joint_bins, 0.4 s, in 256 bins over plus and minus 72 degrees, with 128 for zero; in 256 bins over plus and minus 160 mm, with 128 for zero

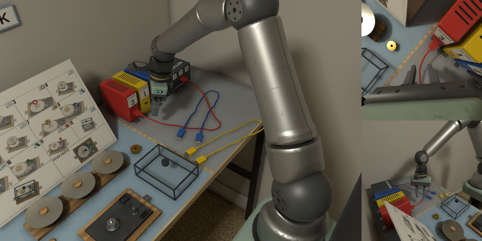R joints 29 31 15 99 5 45 -66, 577 -123 83, 15 16 -98, 72 -70 0, 30. Torso joints 438. Base. Camera -43 452 725, 51 -58 -64, -78 -63 -5

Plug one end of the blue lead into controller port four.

144 127 141 132 121 139 77 69 128 128 128 128
